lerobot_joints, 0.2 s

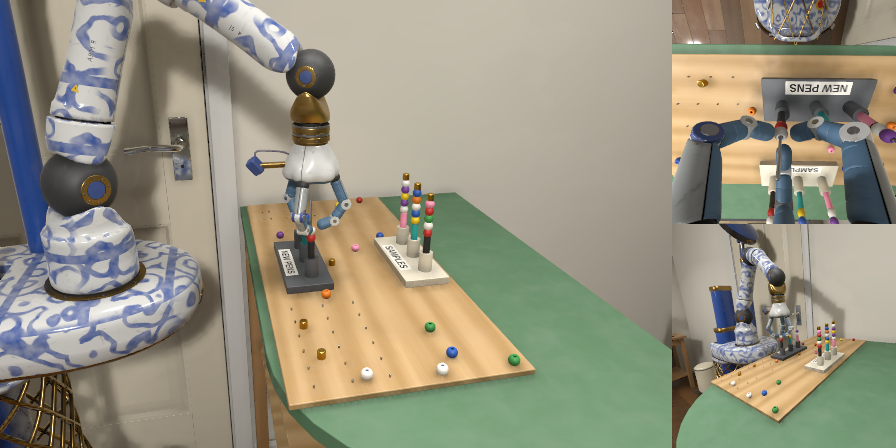R joints -37 13 -53 118 12 55 -82, 421 -67 107, 0 -1 -100, 49 87 -1, 19, tips 0 -20 132, 14 8 133, -15 8 132. Torso joints 489. Base. Camera 275 -876 446, 21 90 -37, 97 -22 1
{"j1.pos": -37.1, "j2.pos": 12.5, "j3.pos": -52.7, "j4.pos": 117.6, "j5.pos": 11.7, "j6.pos": 55.3, "j7.pos": -82.1, "grip.pos": 14, "thumb_x.pos": 0.0, "thumb_y.pos": -19.7, "thumb_z.pos": 132.3, "index_x.pos": 14.4, "index_y.pos": 7.9, "index_z.pos": 132.5, "middle_x.pos": -14.6, "middle_y.pos": 8.4, "middle_z.pos": 132.1, "t1.pos": 488.8, "forward.pos": 0.0, "left.pos": 0.0, "turn_left.pos": 0.0}

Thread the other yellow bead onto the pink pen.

{"j1.pos": -38.9, "j2.pos": 8.9, "j3.pos": -53.5, "j4.pos": 114.2, "j5.pos": 7.7, "j6.pos": 60.8, "j7.pos": -78.5, "grip.pos": 21, "thumb_x.pos": 0.0, "thumb_y.pos": -22.9, "thumb_z.pos": 132.2, "index_x.pos": 20.1, "index_y.pos": 11.4, "index_z.pos": 132.5, "middle_x.pos": -19.2, "middle_y.pos": 11.0, "middle_z.pos": 132.1, "t1.pos": 488.8, "forward.pos": 0.0, "left.pos": -0.1, "turn_left.pos": 0.0}
